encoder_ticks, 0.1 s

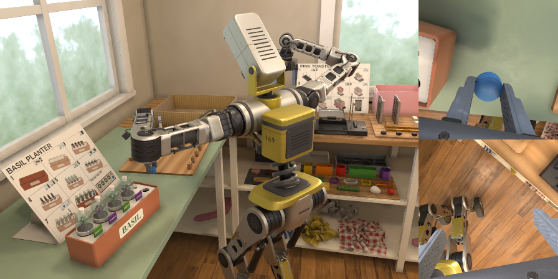R joints 3 106 31 119 -58 110 -141, 281 -350 1116, 0 0 -100, 0 -100 0, 110. L joints 68 103 -66 132 95 -89 63, 268 390 939, 0 0 -100, 54 -84 0, 33. Torso joints 372. Base. Camera -924 927 1583, 76 -52 -39, -58 -81 -6
2083,3253,2399,3404,1392,3294,444,110,2825,3214,1298,3545,3134,1032,2764,33,372,0,0,2048

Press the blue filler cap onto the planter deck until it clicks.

2083,3253,2399,3406,1391,3294,444,110,2885,3345,1247,3554,3162,1035,2626,1,373,0,0,2048
